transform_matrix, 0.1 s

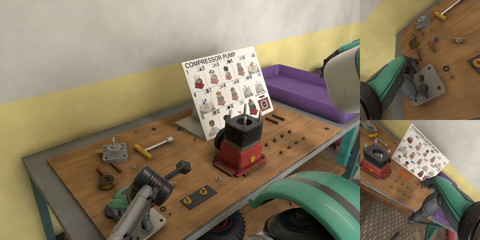R 417 -345 286, 0 1 -100, 98 19 1, 96, tips 15 -12 123, 21 106 124, 4 106 125, -13 107 122, -28 104 102. L 441 322 19, 4 -6 -100, -97 -25 -2, 24, tips 18 -19 108, 18 -73 108, 7 -44 63, -10 -42 56, -22 -42 51. Base. Camera -82 492 578, 78 -43 -46, -48 -87 1
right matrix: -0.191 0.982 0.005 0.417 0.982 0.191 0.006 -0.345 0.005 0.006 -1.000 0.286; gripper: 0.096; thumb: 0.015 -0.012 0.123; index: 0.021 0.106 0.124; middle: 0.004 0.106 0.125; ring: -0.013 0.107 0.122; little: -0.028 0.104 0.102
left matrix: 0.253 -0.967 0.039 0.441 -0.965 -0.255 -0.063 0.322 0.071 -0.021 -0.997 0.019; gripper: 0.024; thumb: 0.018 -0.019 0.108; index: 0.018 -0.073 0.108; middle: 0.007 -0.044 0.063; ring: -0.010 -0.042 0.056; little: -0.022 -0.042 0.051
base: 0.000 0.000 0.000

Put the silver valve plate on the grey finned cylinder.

right matrix: -0.191 0.982 0.005 0.416 0.982 0.191 0.006 -0.345 0.005 0.007 -1.000 0.287; middle: 0.004 0.107 0.125
left matrix: 0.253 -0.967 0.040 0.444 -0.965 -0.255 -0.062 0.315 0.070 -0.023 -0.997 0.041; gripper: 0.009; thumb: 0.018 -0.039 0.100; index: 0.020 -0.054 0.099; little: -0.021 -0.042 0.051
